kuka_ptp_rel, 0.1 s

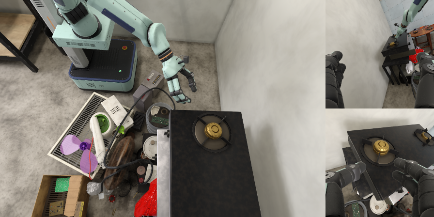R joints 47 21 25 104 78 -35 2, 661 -649 848, 60 -53 -60, -50 -83 24, 59, tips 0 -42 177, 15 40 178, -15 40 178. L joints -16 13 -21 126 71 74 -95, 557 37 1011, 39 -92 -7, -86 -34 -38, 152, tips 0 92 177, 15 -91 178, -15 -91 178. Torso joints 288. Camera 533 -1012 1481, 2 41 -91, 100 5 5

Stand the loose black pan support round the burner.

R: PTP_REL {A1 0.06, A2 -0.66, A3 0.03, A4 0.37, A5 0.88, A6 0.39, A7 -0.21}
R: GRIP(59.7)
L: PTP_REL {A1 0.01, A2 -0.08, A3 -0.01, A4 0.06, A5 -0.03, A6 0.01, A7 -0.02}
